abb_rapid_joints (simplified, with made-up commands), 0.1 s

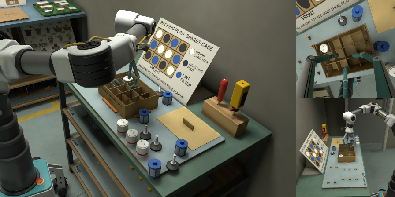R joints 119 54 -111 106 -75 74 -1, 517 -160 124, 10 17 -98, -64 -74 -20, 53, tips 0 -33 199, 28 16 200, -29 16 200. Torso joints 299. Base. Camera 111 -1102 764, 39 72 -57, 90 -44 7
MoveAbsJ [118.6,54.0,-110.7,105.8,-74.8,74.3,-1.0], v10, fine, tool0;
g_MoveTo 53.3;
Set_thumb [0.0,-33.2,199.4];
Set_index [28.3,16.2,199.9];
Set_middle [-29.0,16.4,199.7];
Set_torso [299.0];
Set_base [0.0,0.0,0.0];

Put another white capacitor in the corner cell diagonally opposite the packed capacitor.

MoveAbsJ [121.0,60.2,-112.4,108.8,-76.3,79.6,7.3], v300, fine, tool0;
g_MoveTo 53.6;
Set_thumb [0.0,-32.6,199.4];
Set_index [28.4,16.3,199.9];
Set_middle [-29.4,16.4,199.6];
